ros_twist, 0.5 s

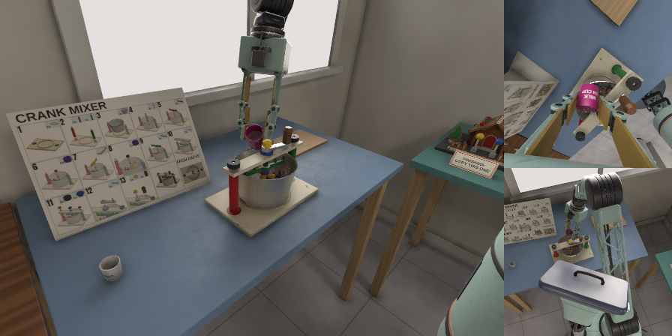R 637 292 179, -21 19 -96, -68 -73 0, 51. Base. Camera -10 607 488, 78 -37 -51, -41 -91 3

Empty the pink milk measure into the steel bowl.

twist: {linear: {x: -0.021, y: 0.079, z: 0.035}, angular: {x: 0.06, y: 0.01, z: -0.06}}
gripper: {position: 0.047}
cmd_vel: {linear: {x: 0.000, y: 0.000}, angular: {z: 0.000}}
